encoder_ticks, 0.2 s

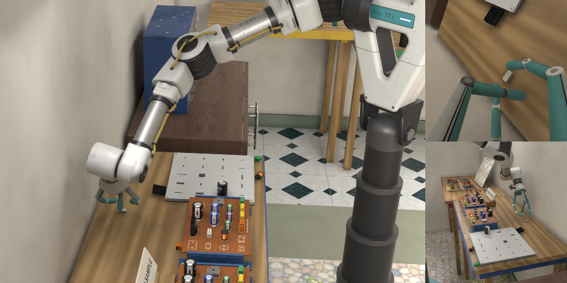R joints 62 37 -97 59 70 -99 -16, 489 -502 46, -48 -46 -74, 53 52 -67, 53, tips 0 46 164, 23 13 200, -23 13 200. Torso joints 520. Base. Camera 1398 826 1033, -61 -65 -45, -74 67 2
2758,2473,943,2723,2840,923,1866,53,0,46,164,23,13,200,-23,13,200,520,0,0,2048

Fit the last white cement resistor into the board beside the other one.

2743,2444,933,2664,2828,944,1841,53,0,46,163,23,13,200,-23,13,200,520,0,0,2048
